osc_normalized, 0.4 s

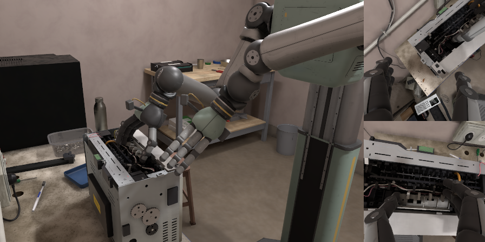R 666 -164 1011, 52 -8 -85, 11 -98 16, 89, tips 0 -60 145, 23 47 147, 0 47 147, -23 61 146. L 632 37 1060, 59 -27 -76, -67 -68 -28, 126, tips 0 76 145, 23 -74 147, 0 -74 147, -23 -74 147. Camera 992 585 1403, -52 -78 -35, -83 55 1

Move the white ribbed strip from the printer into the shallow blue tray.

[0.001, -0.002, 0.200, 0.000, 0.000, 0.000, -0.22, 0.000, -0.042, 0.001, 0.000, 0.022, 0.000, 0.000, 0.011, 0.000, 0.000, 0.026, -0.002, 0.000, 0.000, 0.000, 0.000, 0.000, 0.000, -1.00, 0.000, 0.000, 0.000, 0.000, 0.000, 0.000, 0.000, 0.000, 0.000, 0.000, 0.000, 0.000]
